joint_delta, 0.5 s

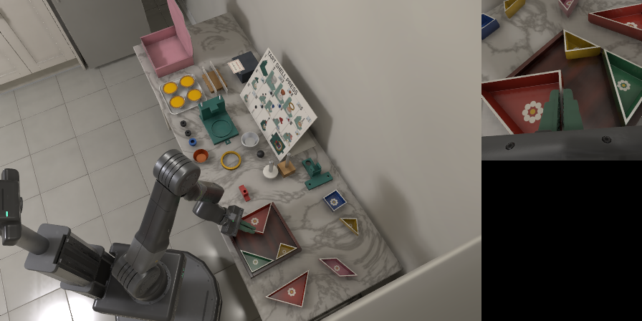R joints -57 46 110 84 -45 154, 416 251 86, 79 -7 -61, -15 -99 -7, 4. Torso joints 480. Base. Camera 471 -193 1549, -9 45 -89, 99 14 -2

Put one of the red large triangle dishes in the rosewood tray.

R491516504482487546496
